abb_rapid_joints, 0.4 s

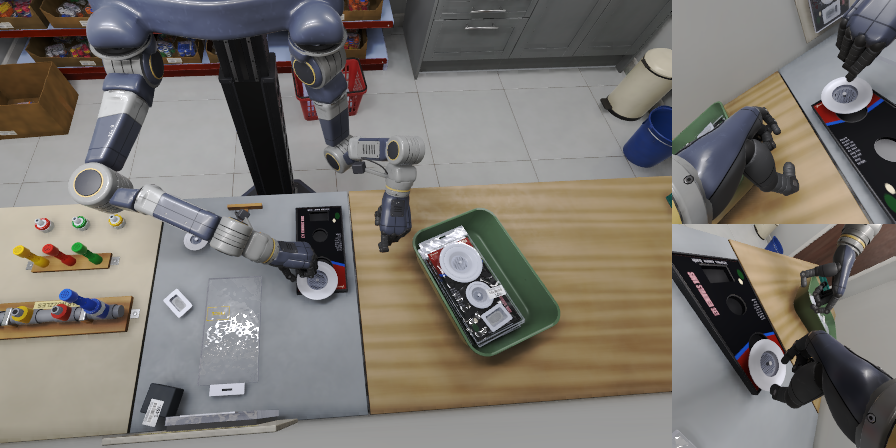R joints 5 75 -87 69 95 -48 -60, 504 152 81, 32 14 -94, -31 95 3, 22, tips 15 21 124, 15 73 125, 6 44 75, -10 40 66, -21 39 60. L joints 50 20 -10 114 34 -103 -19, 417 349 98, 2 -16 -99, -100 0 -2, 31, tips 16 -15 107, 16 -78 107, 6 -44 74, -9 -40 66, -21 -39 59. Torso joints 597. Base. Camera 809 203 951, -45 4 -89, 5 100 2
T_ROB_R: MoveAbsJ [5.4,74.9,-87.1,68.6,94.5,-47.7,-59.8], vmax, fine, tool0;
T_ROB_R: g_MoveTo 22.3;
T_ROB_R: Set_thumb [14.9,20.7,124.3];
T_ROB_R: Set_index [15.3,72.6,125.1];
T_ROB_R: Set_middle [5.8,43.5,74.7];
T_ROB_R: Set_ring [-10.0,40.3,66.2];
T_ROB_R: Set_little [-21.1,39.2,60.0];
T_ROB_L: MoveAbsJ [49.8,19.8,-10.5,113.9,33.9,-103.0,-19.0], vmax, fine, tool0;
T_ROB_L: g_MoveTo 30.8;
T_ROB_L: Set_thumb [16.2,-15.1,107.2];
T_ROB_L: Set_index [15.9,-78.2,107.1];
T_ROB_L: Set_middle [6.2,-43.5,74.2];
T_ROB_L: Set_ring [-9.5,-39.9,66.3];
T_ROB_L: Set_little [-21.5,-39.3,59.3];
Set_torso [597.0];
Set_base [0.0,0.0,0.0];

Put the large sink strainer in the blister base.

T_ROB_R: MoveAbsJ [-1.3,77.7,-84.9,57.4,101.3,-59.8,-87.9], vmax, fine, tool0;
T_ROB_R: g_MoveTo 22.2;
T_ROB_R: Set_thumb [15.0,20.7,124.4];
T_ROB_R: Set_index [15.1,72.7,125.0];
T_ROB_R: Set_middle [5.7,43.5,74.7];
T_ROB_R: Set_ring [-10.1,40.3,66.4];
T_ROB_R: Set_little [-20.9,39.2,60.1];
T_ROB_L: Set_thumb [15.8,-15.0,106.6];
T_ROB_L: Set_index [16.0,-78.0,107.2];
T_ROB_L: Set_middle [6.2,-43.5,74.1];
T_ROB_L: Set_ring [-9.5,-39.8,66.3];
T_ROB_L: Set_little [-21.3,-39.3,59.4];
Set_base [-0.1,0.2,0.0];
